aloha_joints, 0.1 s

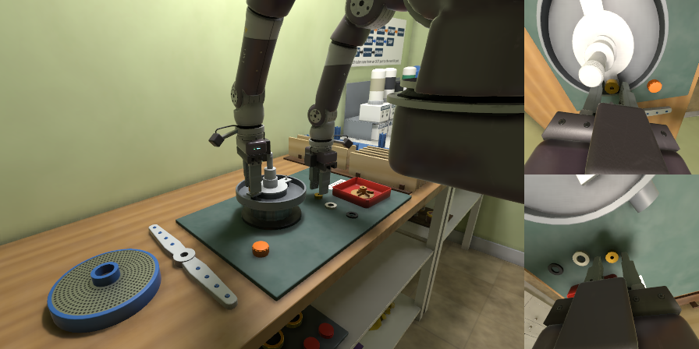R joints -3 60 30 73 0 17 -71, 473 -165 911, 0 0 -100, 96 -27 0, 36. L joints -15 54 29 65 1 32 -99, 510 66 982, 0 -1 -100, -92 39 0, 33. Torso joints 917. Base. Camera -6 497 1266, 69 -62 -36, -68 -74 -3
[-0.263, 0.949, 0.498, 1.135, 0.018, 0.559, -1.721, 0.35, -0.058, 1.052, 0.518, 1.271, 0.000, 0.294, -1.240, 0.38, 0.917, 0.000, 0.000, 0.000]

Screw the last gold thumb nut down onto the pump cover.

[-0.263, 0.948, 0.498, 1.138, 0.020, 0.556, -1.206, 0.35, -0.058, 1.053, 0.518, 1.271, 0.000, 0.294, -1.240, 0.38, 0.917, 0.000, 0.000, 0.000]
